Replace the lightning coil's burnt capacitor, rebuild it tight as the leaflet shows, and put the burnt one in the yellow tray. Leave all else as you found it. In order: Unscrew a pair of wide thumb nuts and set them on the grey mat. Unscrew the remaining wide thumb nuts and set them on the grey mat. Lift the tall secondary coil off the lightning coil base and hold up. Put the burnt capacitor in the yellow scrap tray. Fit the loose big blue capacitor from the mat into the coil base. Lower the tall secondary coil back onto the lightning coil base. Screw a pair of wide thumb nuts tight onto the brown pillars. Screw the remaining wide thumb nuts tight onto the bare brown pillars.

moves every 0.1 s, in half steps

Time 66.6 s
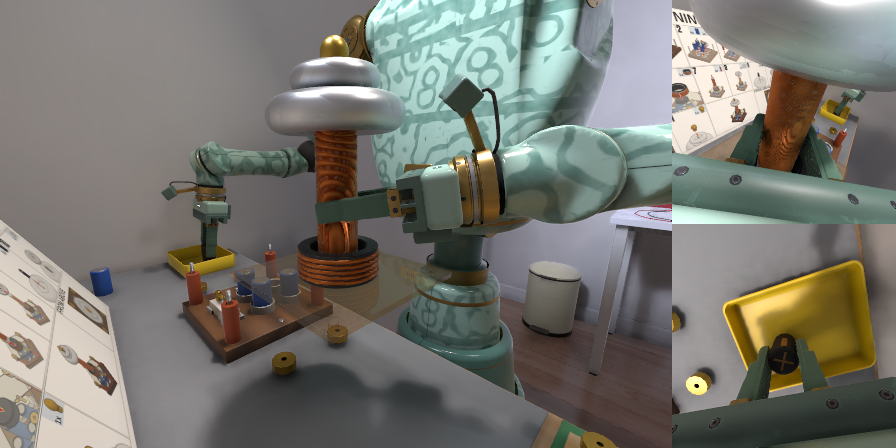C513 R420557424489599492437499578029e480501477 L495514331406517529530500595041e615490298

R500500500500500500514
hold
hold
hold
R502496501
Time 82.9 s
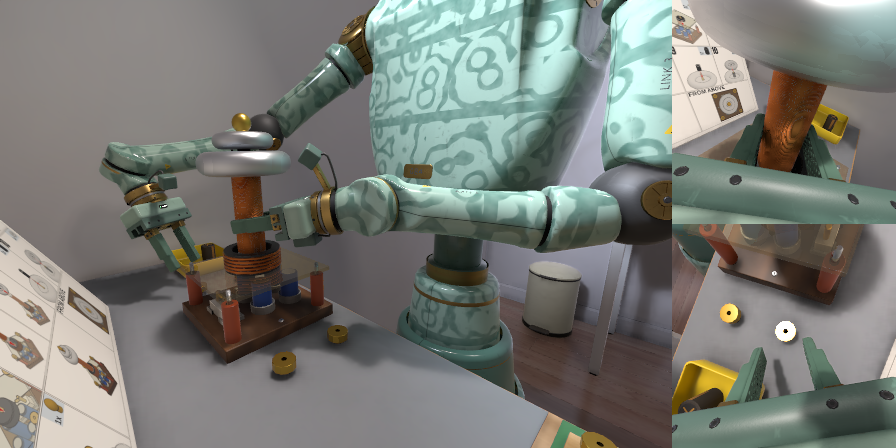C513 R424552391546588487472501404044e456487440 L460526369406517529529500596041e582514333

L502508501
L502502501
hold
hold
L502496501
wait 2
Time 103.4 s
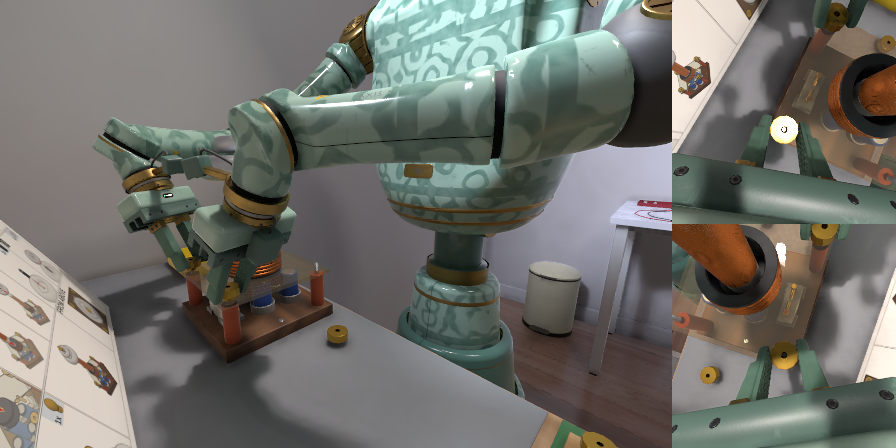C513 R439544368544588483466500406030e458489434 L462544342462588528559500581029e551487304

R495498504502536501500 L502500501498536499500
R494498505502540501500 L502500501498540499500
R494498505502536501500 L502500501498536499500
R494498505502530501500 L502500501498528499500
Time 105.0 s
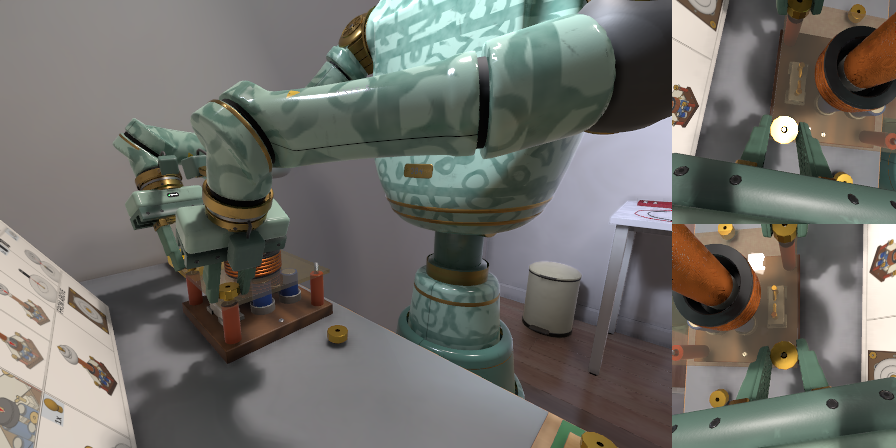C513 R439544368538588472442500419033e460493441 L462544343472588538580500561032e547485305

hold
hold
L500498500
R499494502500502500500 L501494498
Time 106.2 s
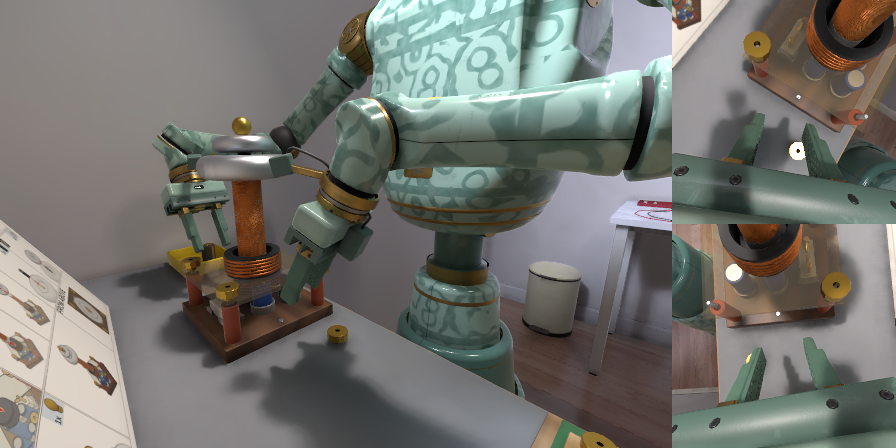C513 R439544394535588469434500425045e463492465 L488545344457588519541500591044e571490296

R517538583501508498500 L591536517500446500500
R517530570501506498500e533502557 L574532513500454500500
R512522552500504500500 L554522511500466500500
R507514532500504500500 L533512506500480500500
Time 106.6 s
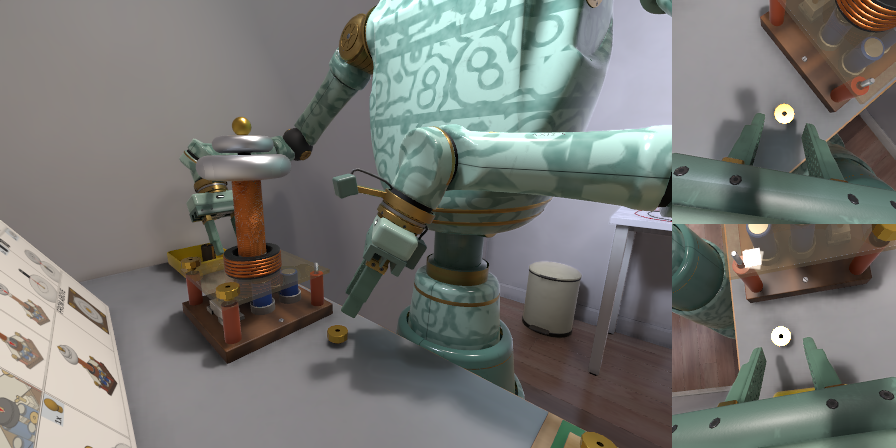C513 R442550407534588468431500428045e470493479 L502550346453588506514500599044e587498301

R502508514 L516508502501490498500
hold
hold
R500498500
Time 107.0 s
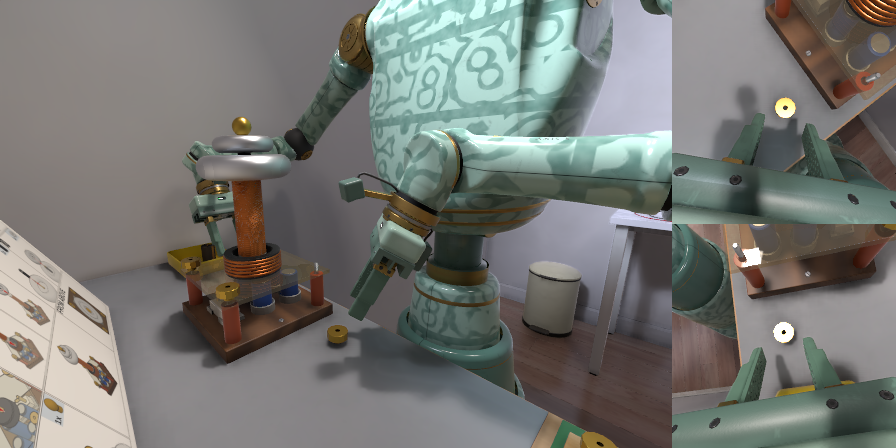C513 R442551408534588467430500429045e471492480 L504551346453588504509500600044e588499302

R501502498 L499502502
R506514495 L492514501
R512528489 L484526501
R516540484 L479538502
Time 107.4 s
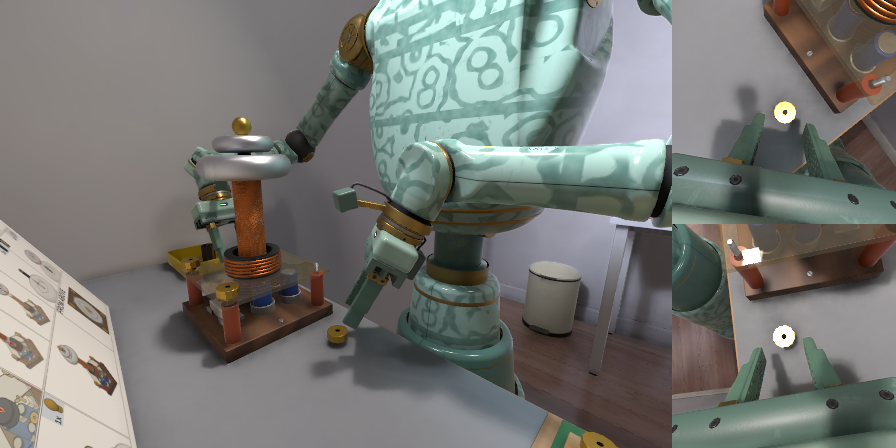C513 R444555407534588467430500428045e472494479 L502555347453588504509500600044e587500303

R520546482 L475546504500502500500
R518538485 L479538502
R511526491500500500497 L486524502499500502497
R505512496 L494512501
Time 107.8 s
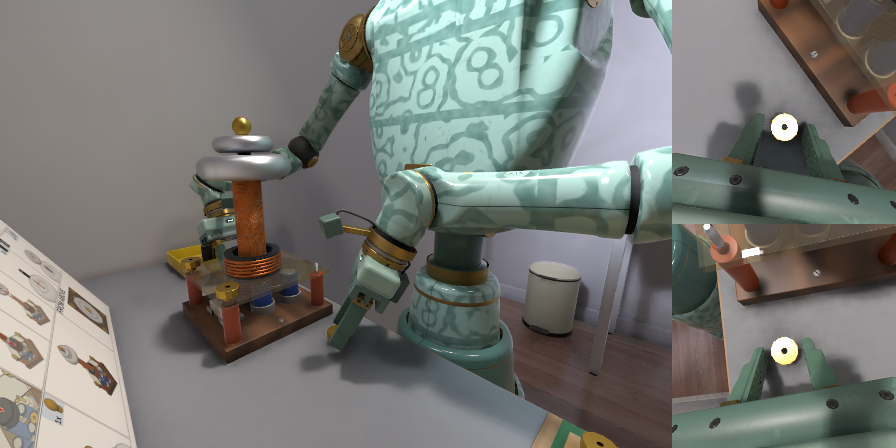C513 R447563404534588467430501428042e475498475 L498562347453588504510500600044e583502306

R501502498499500502497
L500500500500500500497
R500500500500500500497
L500498500500500500497
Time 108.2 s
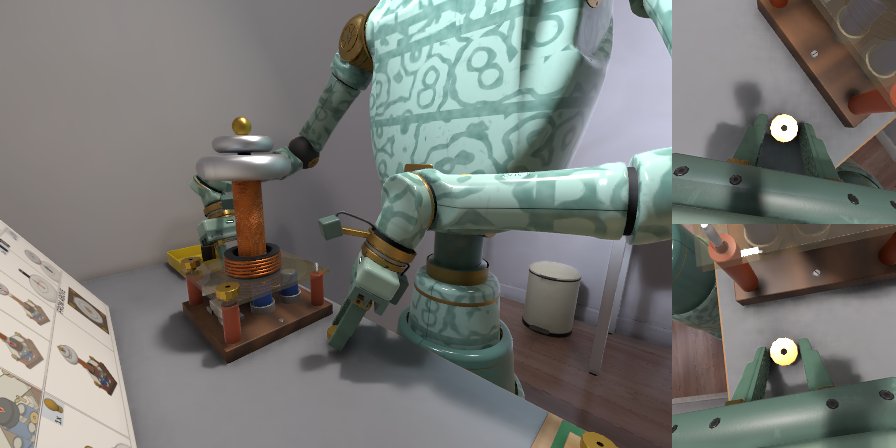C513 R447563404534588467430500428036e475498475 L497563347453588504510500600035e583503307

R502500501500500500497
R502498501 L500500500500500500497
R500498500500500500497
L502498501500500500497
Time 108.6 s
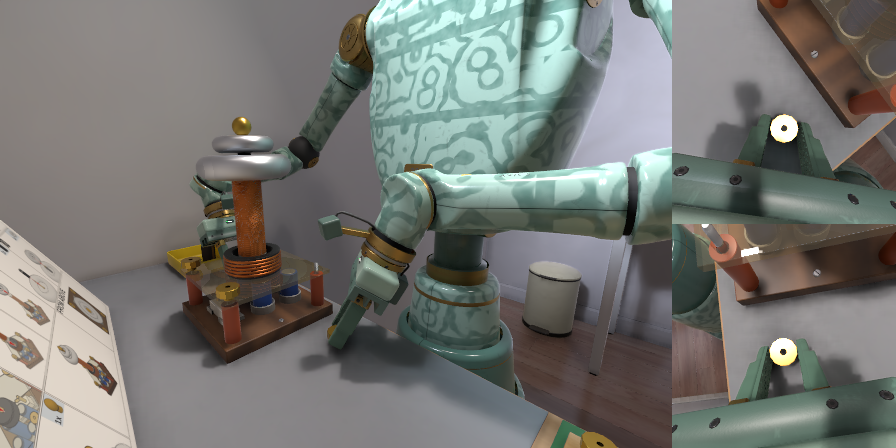C513 R447563404534588467430500428030e475498475 L497563347453588504510500600029e583503307

R501500498500500500497
L501500498500500500497
R501500498500500500497
R501500498500500500497 L500498500500500500497
R500500500500500500497 L500498500500500500497
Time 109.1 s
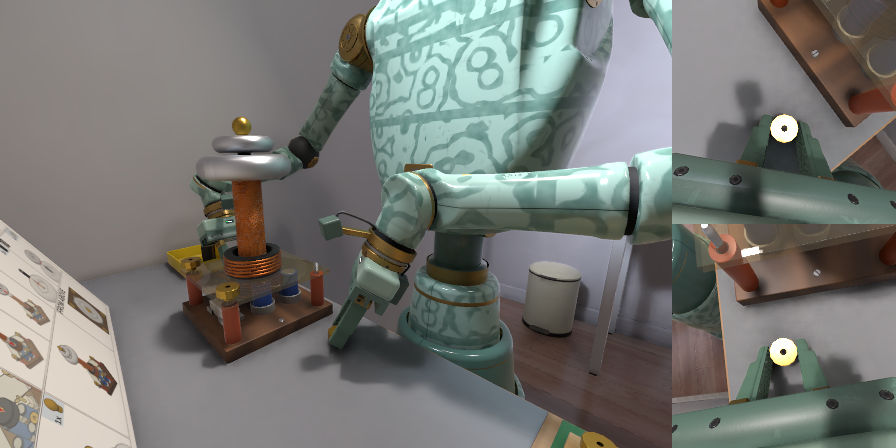C513 R447563404534588468430500428030e475498475 L497563347453588504510500600029e583502307

hold
L500500500500500500497
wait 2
R500500500500500500497e508506496
Re518518488
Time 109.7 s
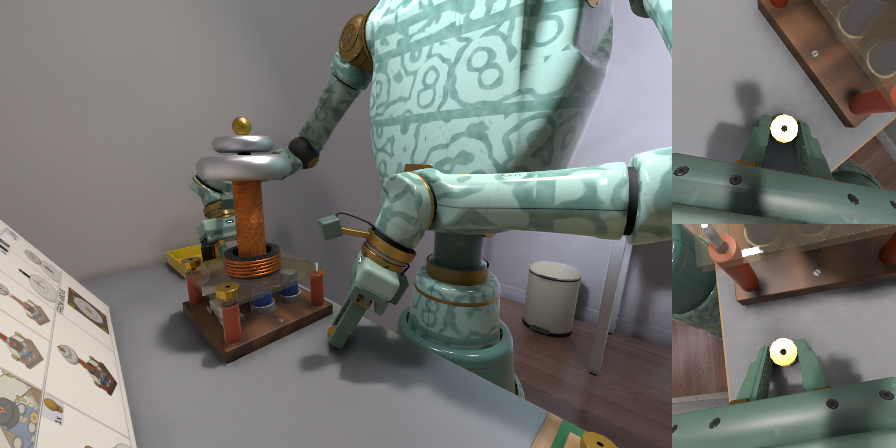C513 R447563404534588468430501428030e475499474 L497563347453588504510500600029e583502307

R501500498e528526481
Re533528474
Re533526474
R502500501
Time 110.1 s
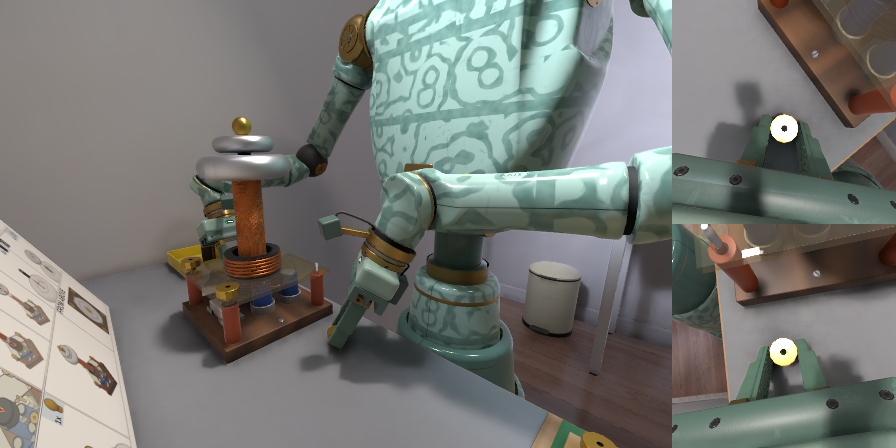C513 R447563404534588468430501428030e481505469 L497563347453588504510500600029e583502307

hold
hold
R500486500500500500492 L502486501500500500492
R500470500 L502470501
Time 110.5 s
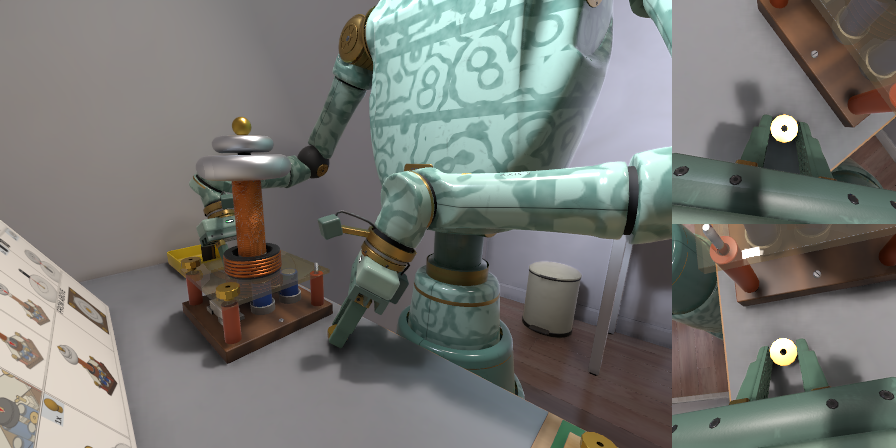C513 R447562404534588468430501428029e482505469 L497562347453588504510500600029e583502307

R500448500e491490516 L500448500
R502428501 L500428500
R504412498 L498412503
R512408494 L496408512
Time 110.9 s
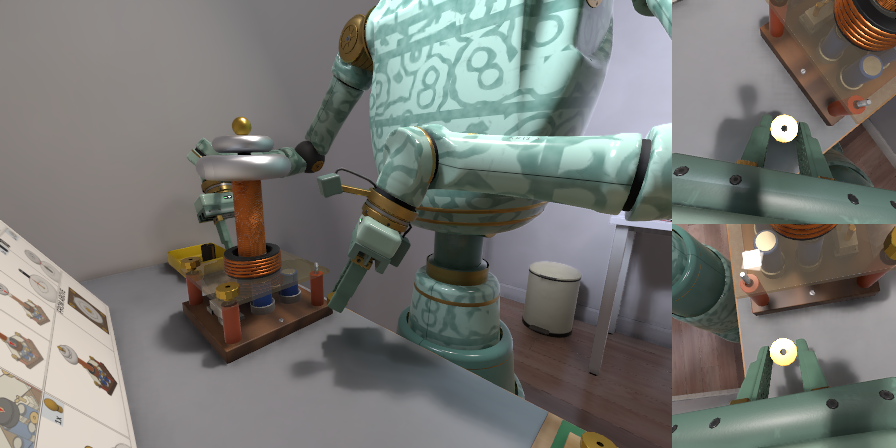C513 R447550404533589468430500429029e478501474 L497550347453588504510500599028e582500304

R537430479 L482430539
R564458464e503500502 L469458569
R573482459e519516491 L464480575
R568496462e521518488 L469496569
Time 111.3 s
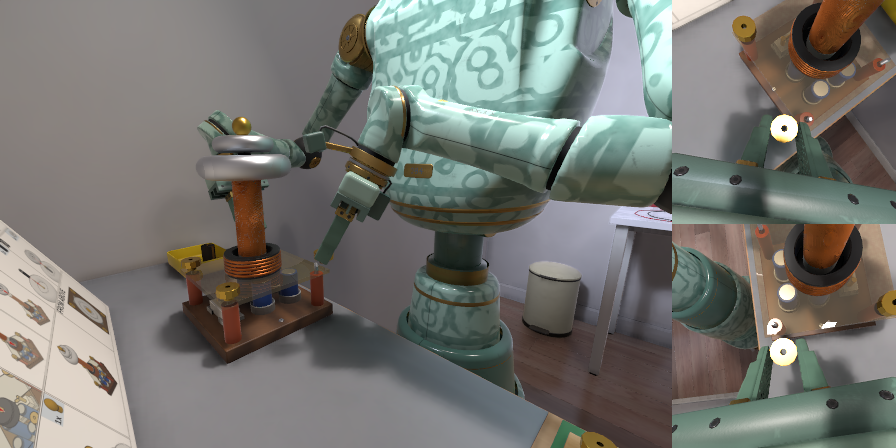C513 R459537397534589468430500428029e477499476 L492537359454588504510501600028e571503311

R547506475 L480508549
R525512486 L489512526
R511508495 L498508510
hold
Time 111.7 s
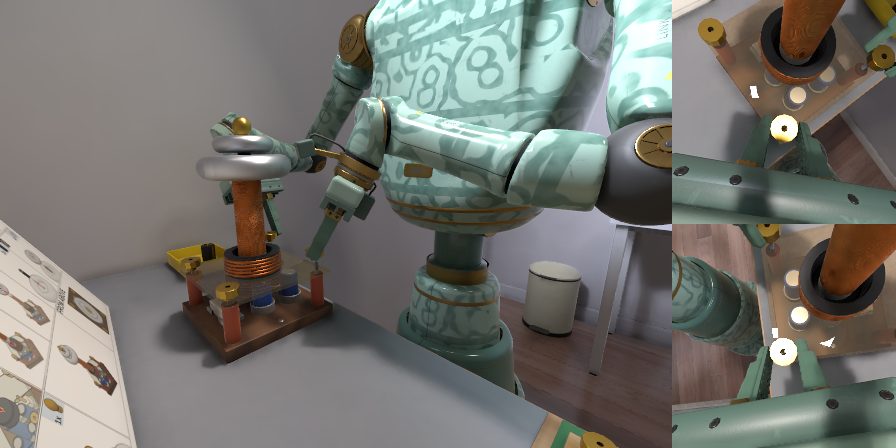C513 R465539393534588468430501428029e480502474 L489539366453588504510500600028e567504317

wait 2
L500500500
R500500500
R500502500 L502502501
R500504497 L503504500
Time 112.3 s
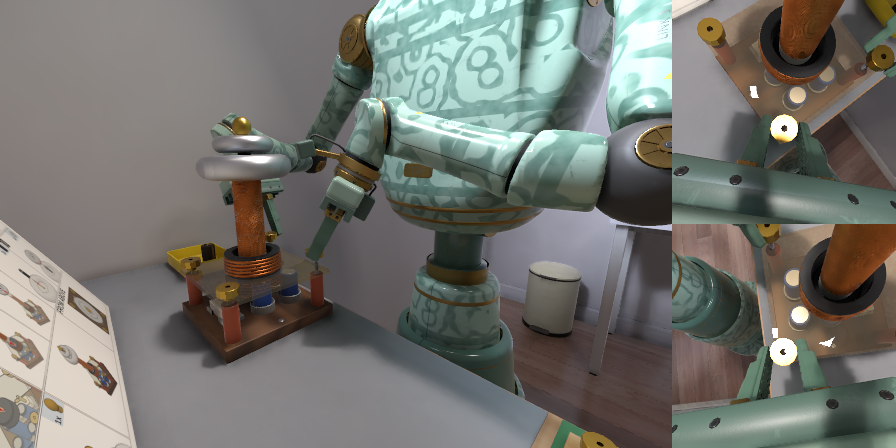C513 R465539394534588468430501428029e480502474 L489539367453588504510500600028e567504317

R500504497 L503506500
R500504500 L502506501
R500506503499508502500 L500506500500508500500
R499506502499516502500 L500506500500516500500
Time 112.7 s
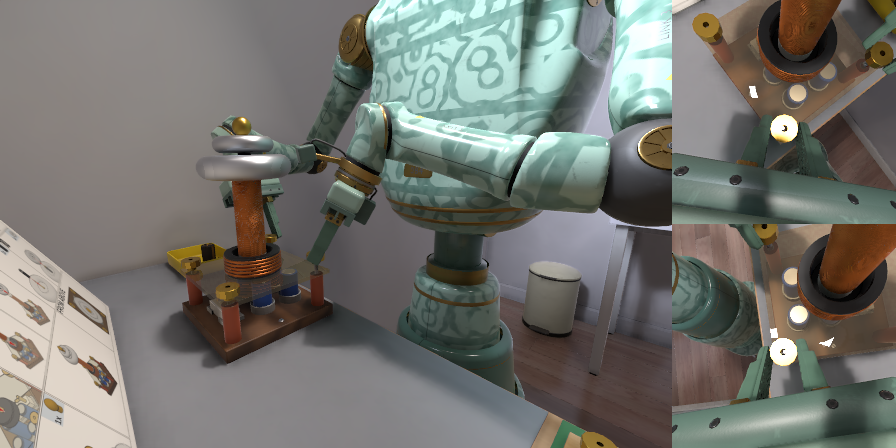C513 R465540393534588467430500429029e481503474 L489540367453588505511500599028e567504316

R500506500500524500500 L502504501500524500500
R501506498500528500500 L502504501502528501500
R500504500500528500500e531512507 L500504500502528501500
R500502500500526500500 L500504500500528500500
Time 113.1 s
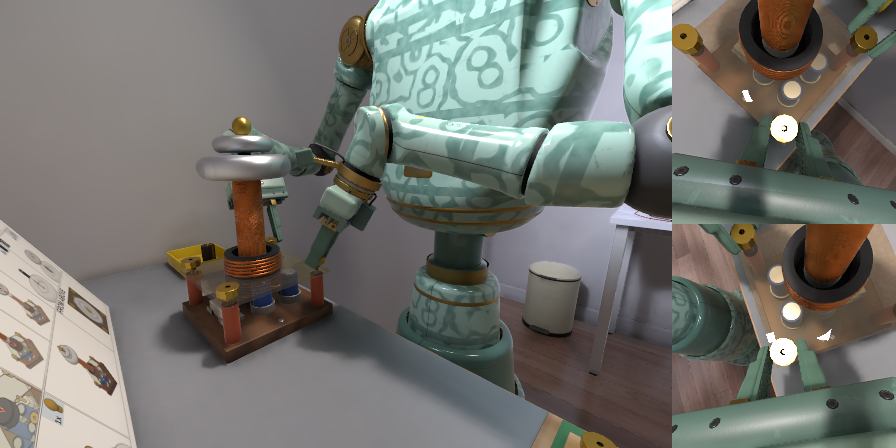C513 R465542393526588461416501446029e487504476 L489542367455588515532500595028e567501311

R500502500499524502500 L500502500500524500500
R500504500500518500500 L500504500500518500500
R500504500500510500500
hold
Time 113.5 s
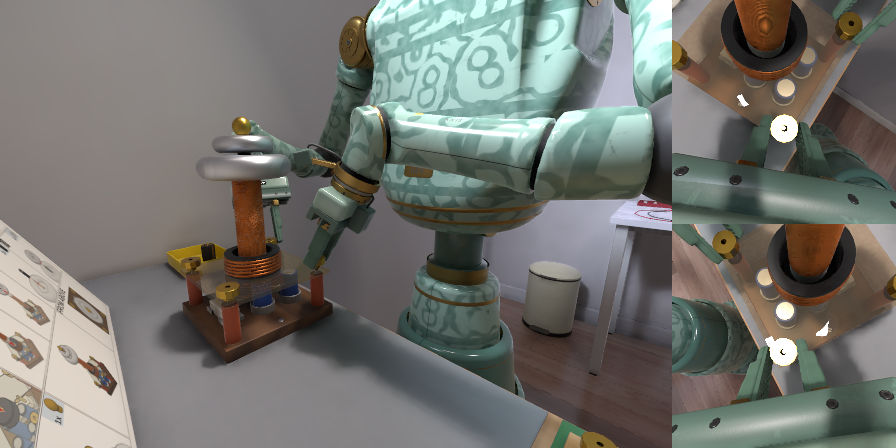C513 R465542393520588458409500458029e490505477 L489542367457588521545500589028e566499308

hold
R500500500 L500500500500500500500
hold
hold
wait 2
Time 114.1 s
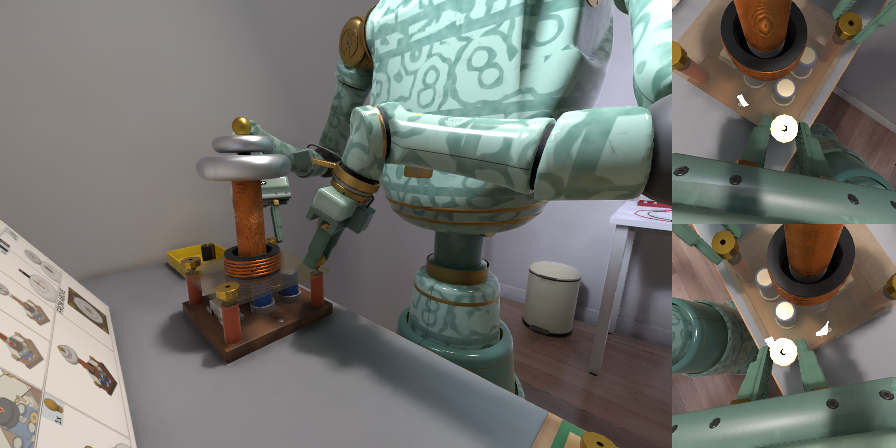C513 R465542393520588458409500458029e490505477 L489542367457588521545500589028e566499308

hold
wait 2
R500500500500500500510 L500500500500500500510
R500500500500500500505 L500500500500500500505
hold
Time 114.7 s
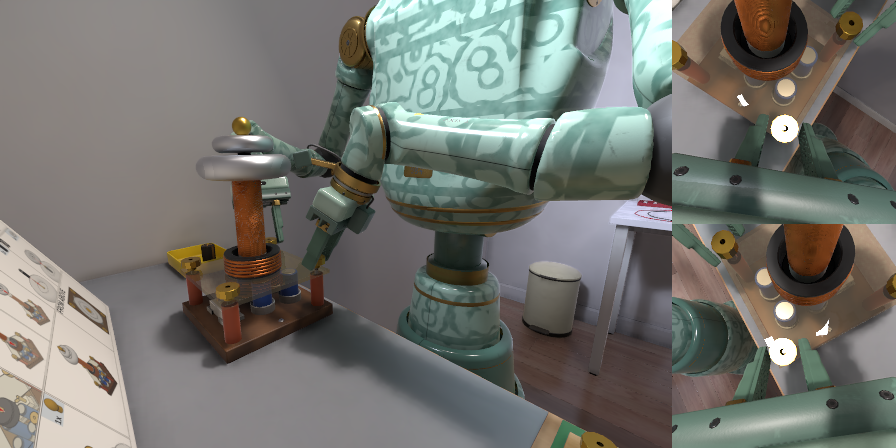C513 R465542393520588458409501458034e490505477 L489542367458588521545500589036e566499308

hold
R502498501500496500500 L500498500500496500500
R507498505499476502500 L501498496500476500500
R507500507499462502500 L504498491500462500500
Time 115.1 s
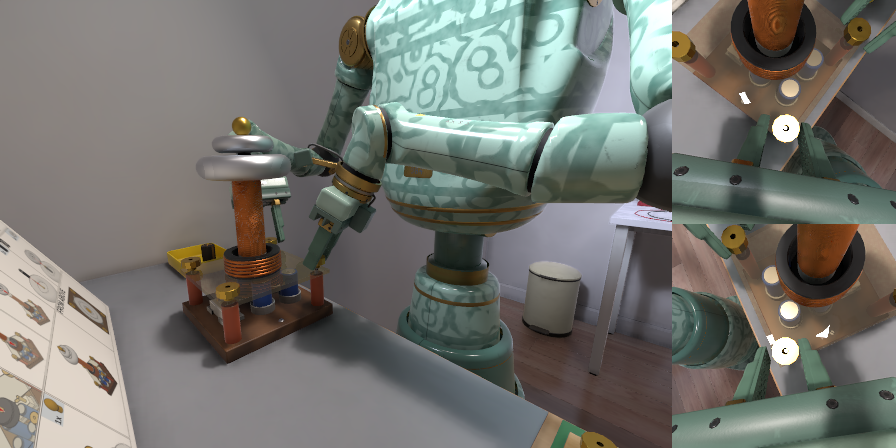C513 R465542394524588460415499448035e489505478 L489542366456588516534500594034e567500309

R498500516500474500500 L514498490500474500500
R491500520 L521498491
R489500509 L519498501
R491500491 L506498512
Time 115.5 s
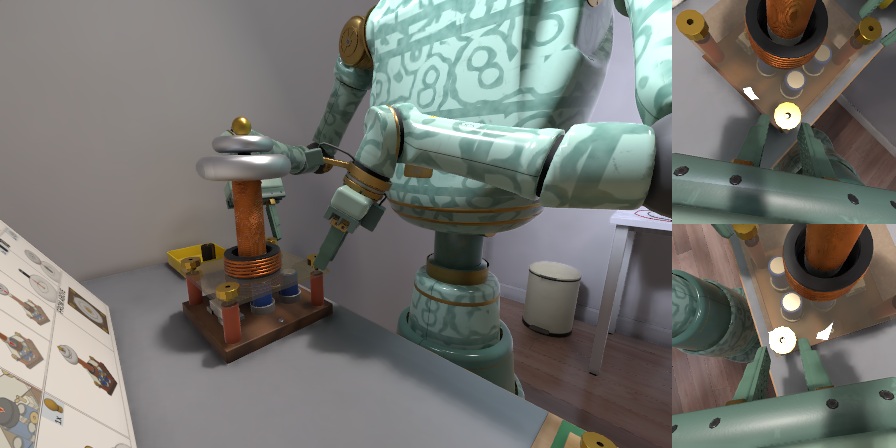C513 R463542396527588462419500442034e485503478 L493542366454588513527500596033e570502311

R505500472e500512473 L477500518
R523502465e506516470 L457500516
R524500480e509512487 L468500504
R514500505e511502508 L492500490
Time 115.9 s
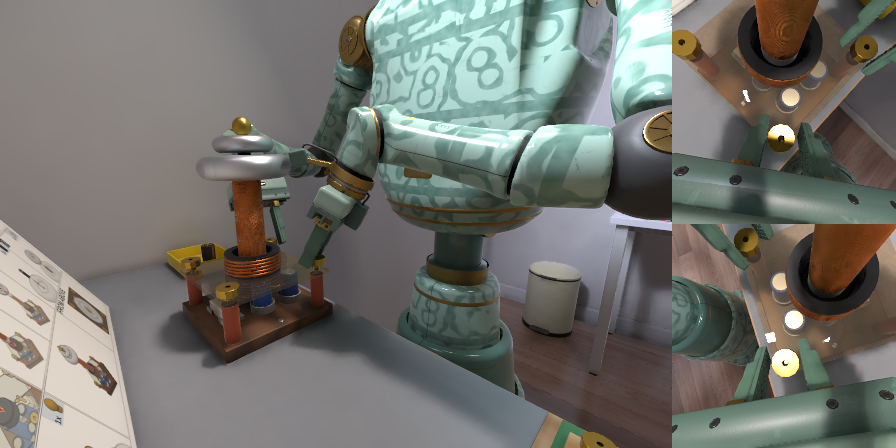C513 R467542391527589462419500441034e486505474 L486542367455588513527500596033e565502313

R496500527e507492522 L523500482
R479500537e499486526 L542500486
R479498522e492490511 L534500497
R488498496 L509500511
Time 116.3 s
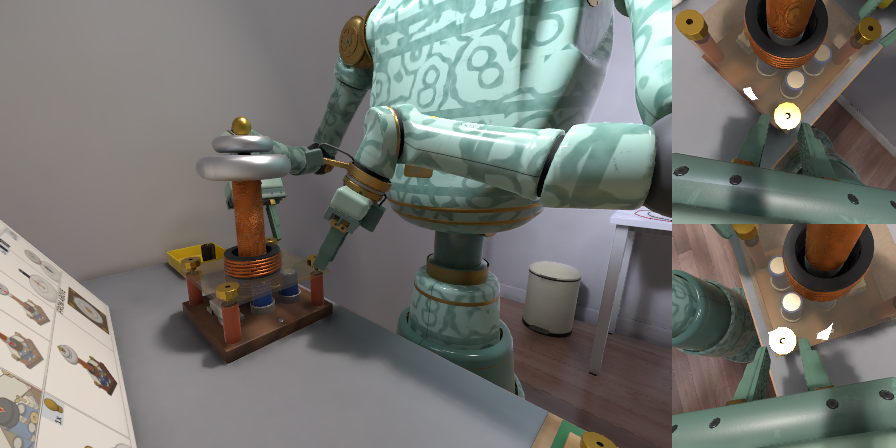C513 R463542396527588462419500442034e486503478 L492542366454588513527500596033e571502311

R505500472 L477500518
R523502465 L460500516
R524502480 L468500504
R514500505 L492498490
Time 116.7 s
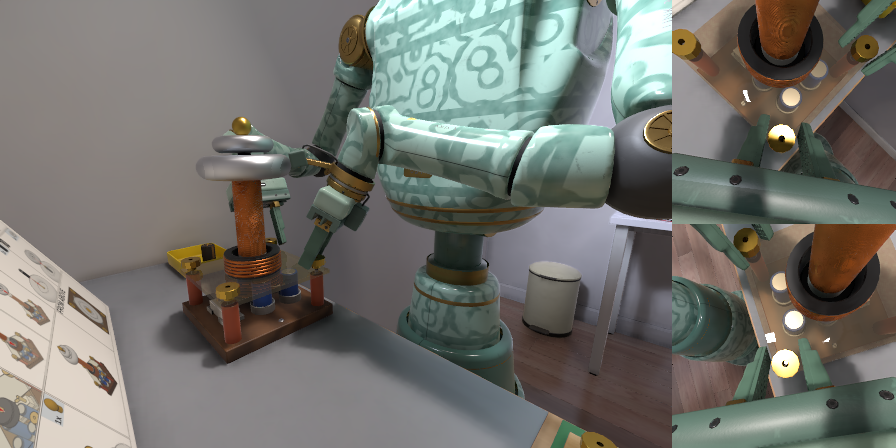C513 R467542391527588462419500442034e486505474 L486542367455588513527500596033e565502314

R495498528 L524498483
R478498538e500490524 L542500486
R479498522 L534500497
R488498496 L510500510
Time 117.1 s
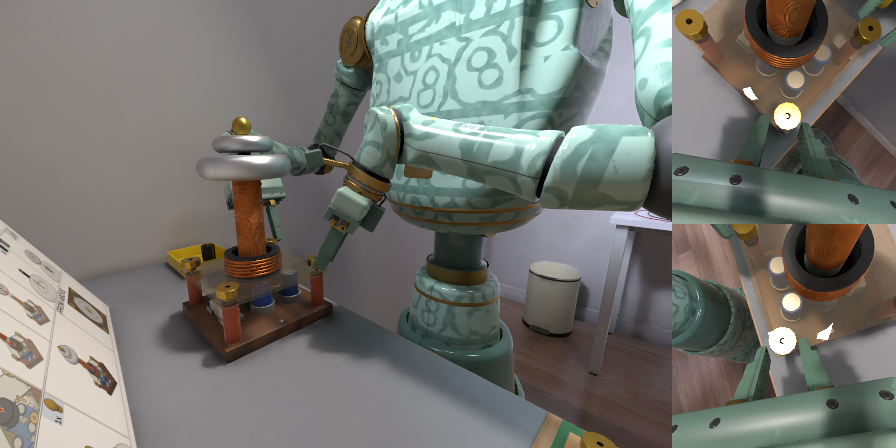C513 R463542396527588462419500442034e486503478 L493542366454588513527500596033e571502311

R504500473 L479500519
R523500465 L458500514
R525500478 L468500504
R515500503 L492500490
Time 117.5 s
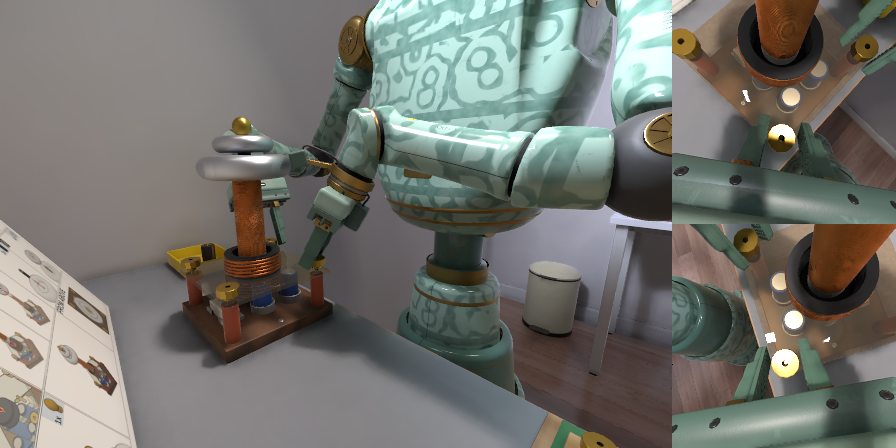C513 R467542391527589462419500442034e485505474 L486542368455588513527500596033e566503314

R495500528e509494521 L523498482
R479500537e503490524 L542498486
R479498522e495492511 L534498497
R488498496 L509498511
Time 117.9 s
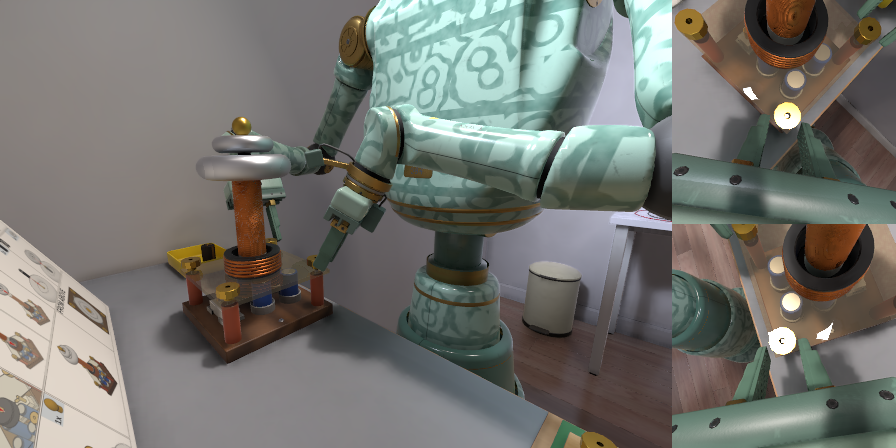C513 R463542396527588462419500442034e486503478 L493542366454588513527500596033e571503311

R506500475 L477500518
R523502465 L458500514
R522502479 L468500504
R515500503 L491500491
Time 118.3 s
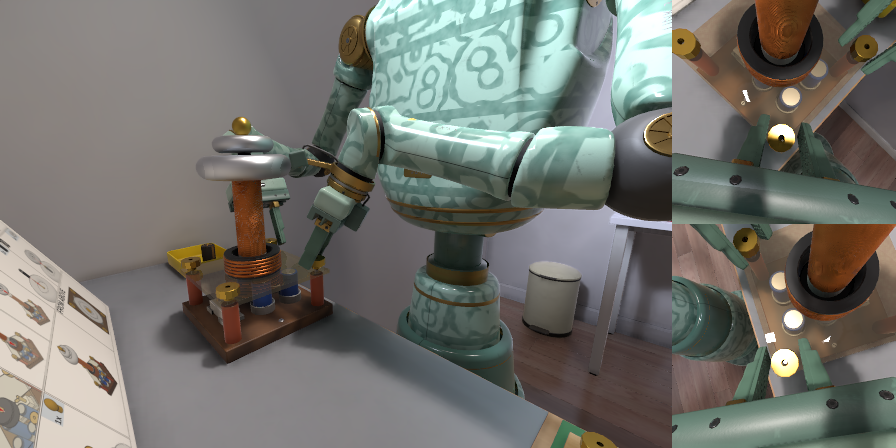C513 R467543391527589462419500442034e485505474 L486542367455588513527500596033e566503314

R496500527 L523500482
R479498537e502488526 L542500486e534496475
R478498524e496494509 L534500497
R488498496 L510500510
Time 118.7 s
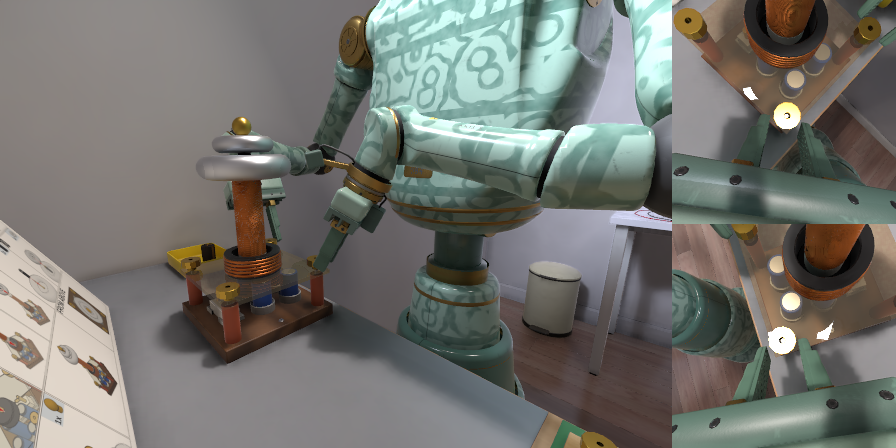C513 R463542396527588462419500442034e486503478 L493542366454588513527500596033e571502311

R507500473 L477500518
R523500465 L458498514
R524500480 L469498505
R515500503 L490498490
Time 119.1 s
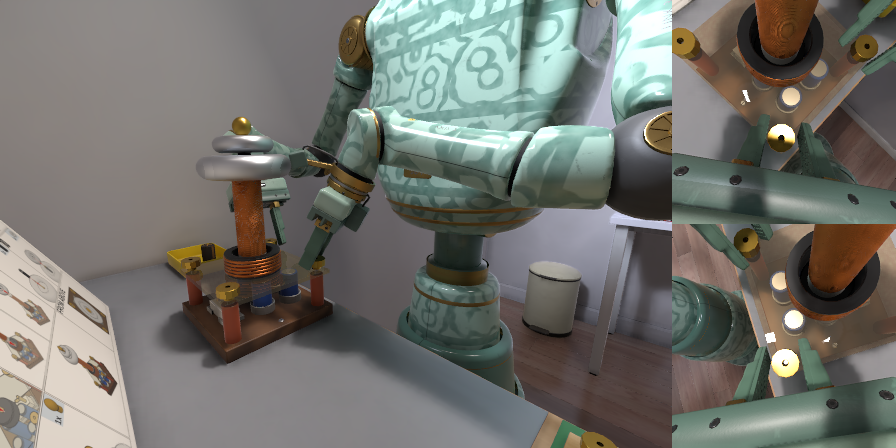C513 R467543391527589462419500442034e485505474 L486542367455588513527500596033e565502314

R495500528 L523500482
R478500538e502488526 L542500486
R478498524 L534500497
R488498496 L509500511
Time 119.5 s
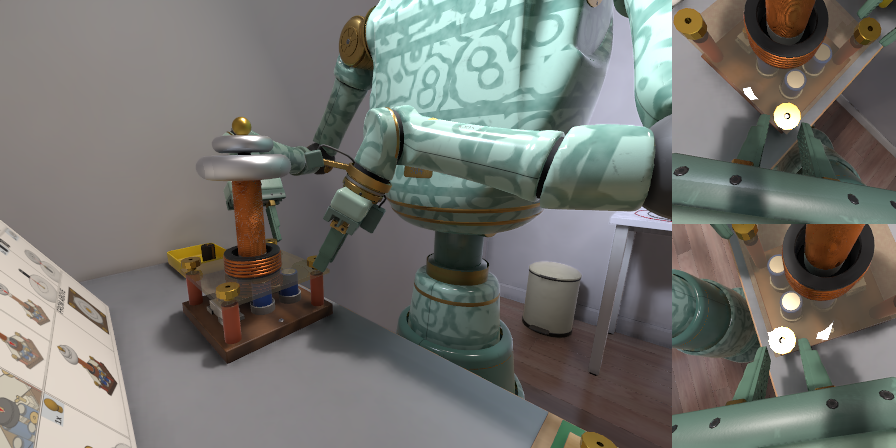C513 R463542396527588462419500442034e486503478 L492542366454588513527500596033e571502311

R507500473 L480500518
R524502463 L460500516
R522502479 L469500505
R514500505 L491500491
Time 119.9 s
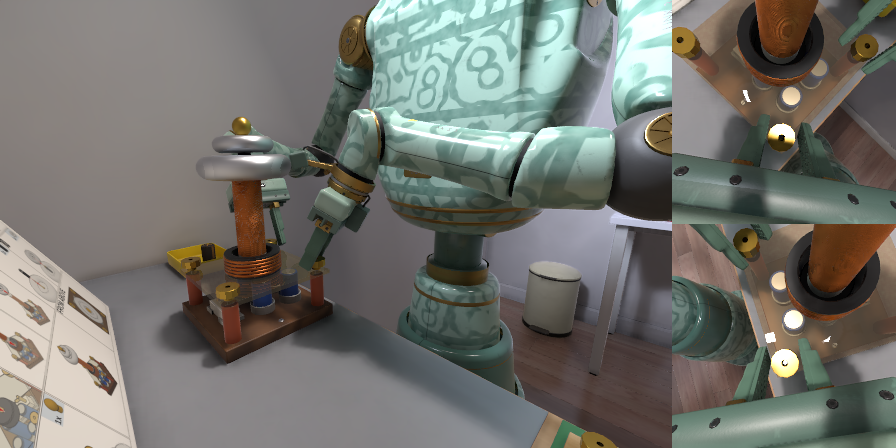C513 R467543391527588462419500442034e485504475 L486543367455588513527500596033e566502314

R495500528e509494521 L522498483
R479498537e503490524 L542498486
R479498522 L534498497
R484498501 L516498509
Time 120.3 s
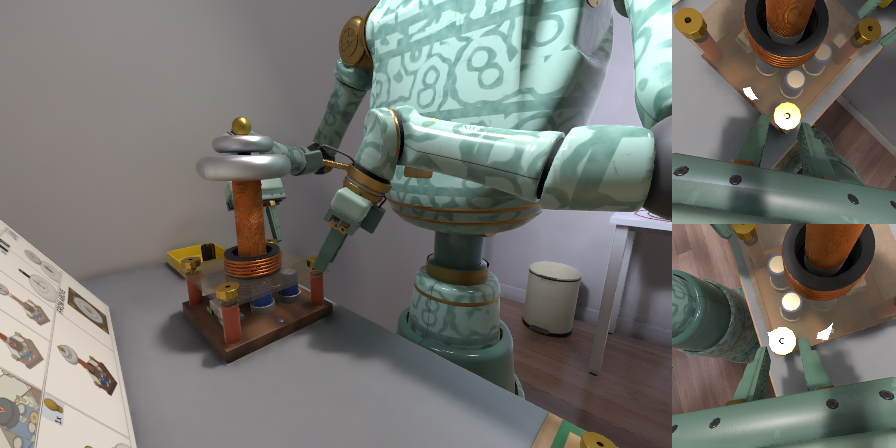C513 R463543396527588462419500442034e486503478 L493542366454588513527500596033e571503311

L505500511
R497500498
hold
hold
R512500479 L478500511
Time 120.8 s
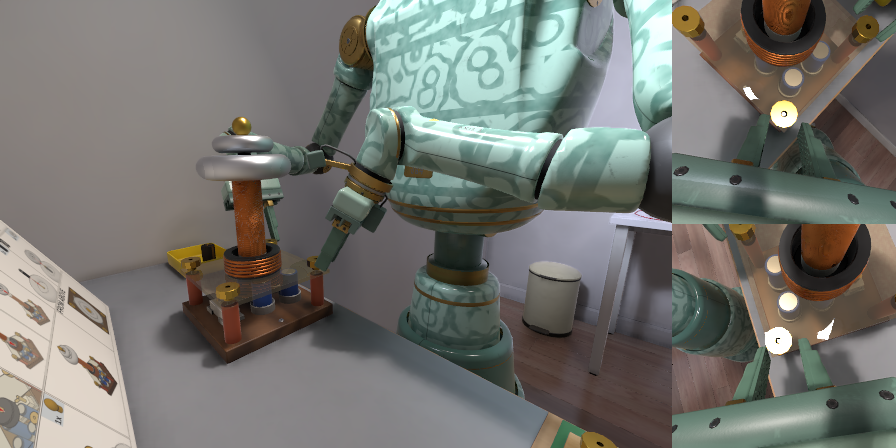C513 R463543395528588462419500441034e485503477 L493542366454588512527501596034e571503312

R526502462 L457502516
R524502476 L464500506
R516500502 L489500492
R497500525e509496519 L519500484
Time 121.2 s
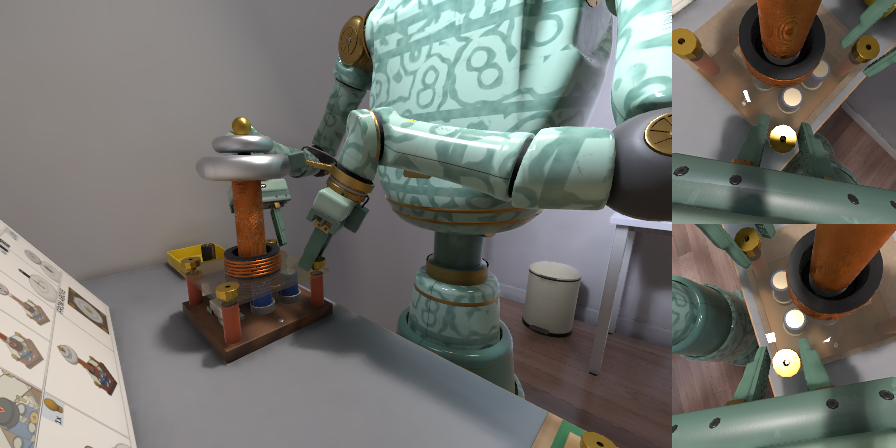C513 R467543391527589462419500442034e486504475 L486543367455588512527500596033e566502313

R479498537e503490524 L543500484
R478498524500498500500 L535500495
R487498498 L513500509
R503500475 L482500519
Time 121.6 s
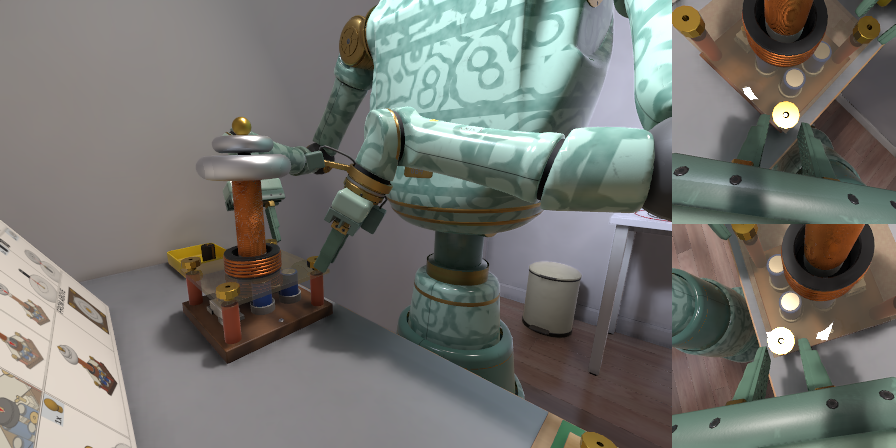C513 R463543395527588462419500441034e485503477 L493543366454588513527500596034e571503312

R523500465 L457500516
R523500477 L467500506
R516500502 L490500490
R499500526e511496520 L520498482
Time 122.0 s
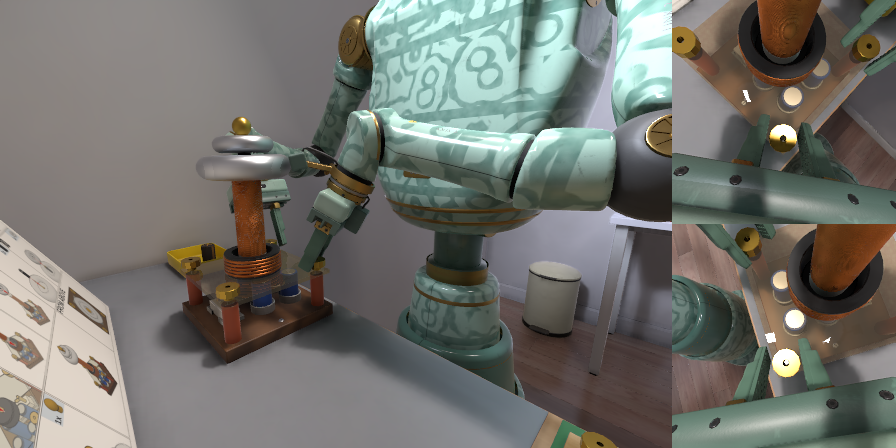C513 R467543392527588462419500441035e486504475 L486543367455588513527500596034e566503313

R478498538e503490524 L542498486
R478498524 L535498495
R487498498 L513498509e502500501
R504500476 L482500519e475498512
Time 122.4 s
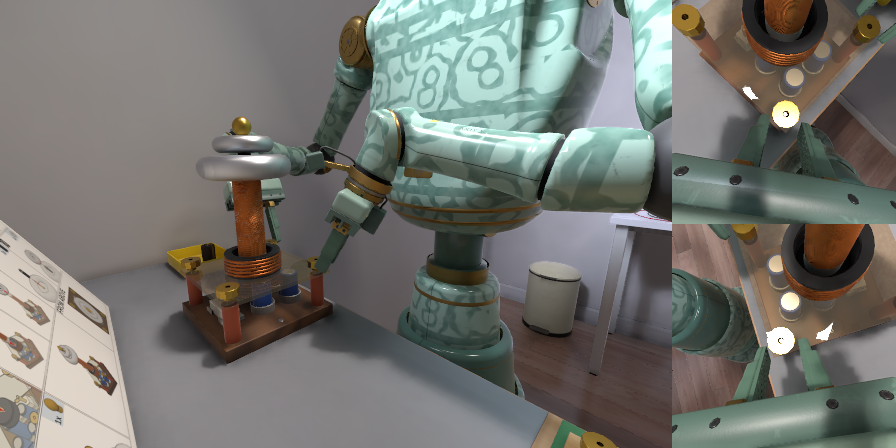C513 R463543395527588462419500441034e485503477 L493543366454588513527500596034e571503311

R523502465 L457500516
R523500477 L464498506
R515500503 L483498493
R496500527 L518500485
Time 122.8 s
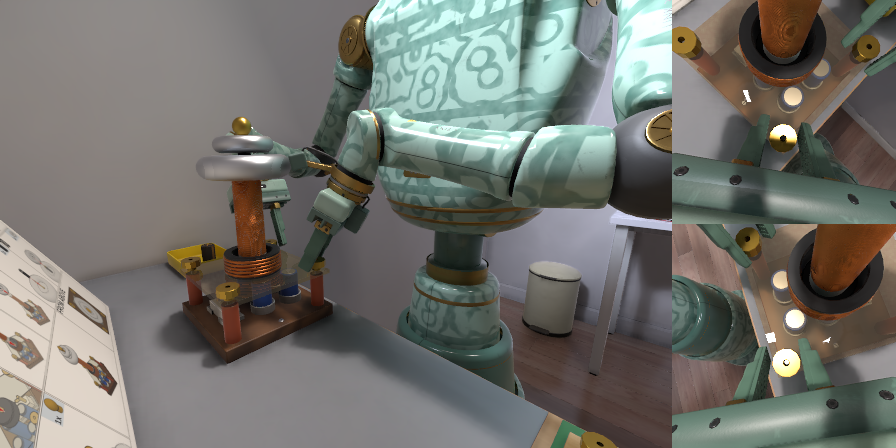C513 R467543392527588462419500441035e486504475 L486543367455588512527500596034e566502313

R479500537 L543500484
R476498527 L541500494
R483498503 L516498509
R502500477e499510477 L483498517
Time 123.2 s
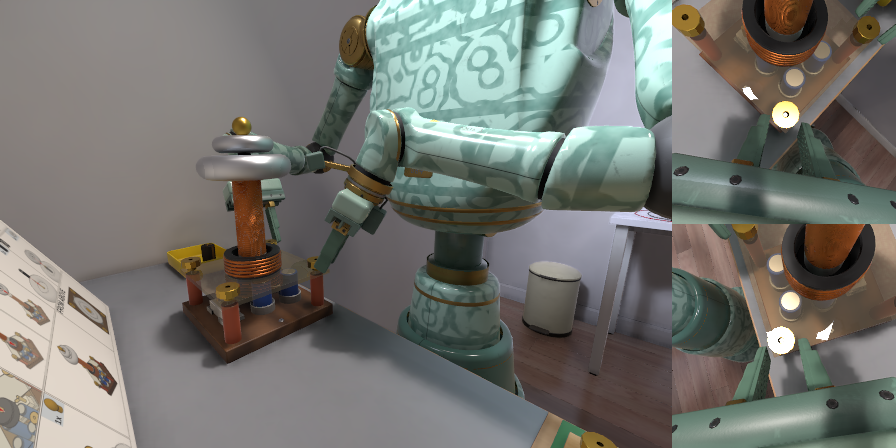C513 R463543396527588462419500441034e484502478 L493543366454588513527500596034e571503311

R522500462e506518470 L459500517
R526500474 L463500508
R518500498 L483498493
R498498528 L517498483
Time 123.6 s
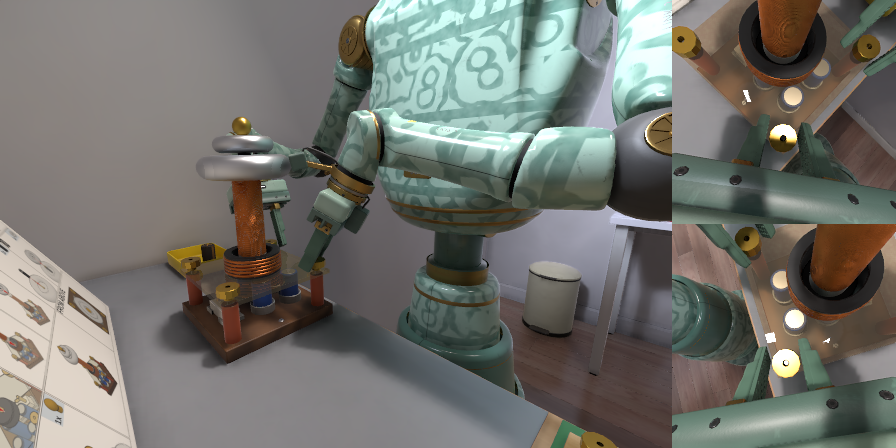C513 R467543391528588462419500441034e486505475 L486543367455588512527500596033e566502313

R478498538 L542500486
R475498529 L541500494
R482498505 L521498508
R496500485 L495500514
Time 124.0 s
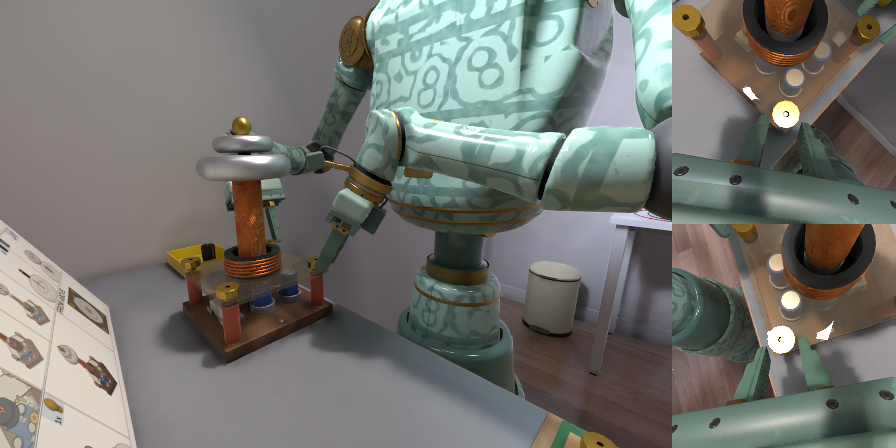C513 R463543396527588462419500441034e484502478 L493543366454588513527500596034e571503311

R509500480500498500500e502510480 L478500511500498500500
R513500485498482499500 L475500507502482501500
R508502499498466499492 L474500502503468502492
R501502506500474500500 L490502498500476500500
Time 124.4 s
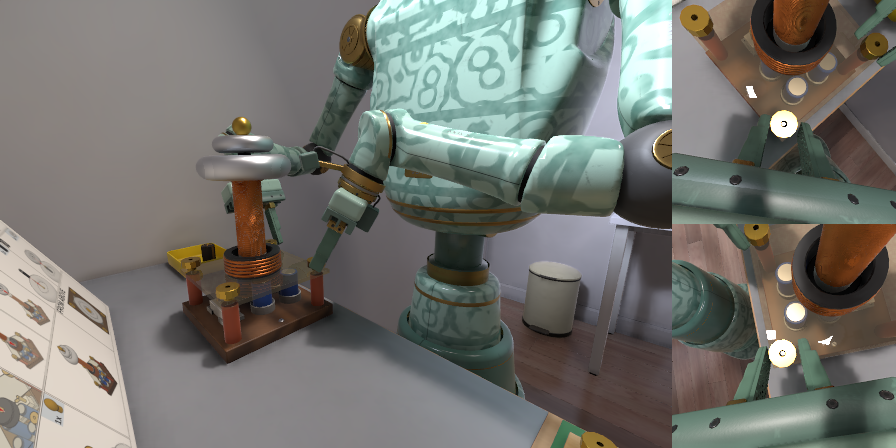C513 R465543393531588465426500433033e482503475 L490543367454588508517500599032e569505316

R499500504502492501492 L497498500502492501492
hold
R498500503500502500492 L497498500500502503492
R498500503500512500500 L497498500500512503500
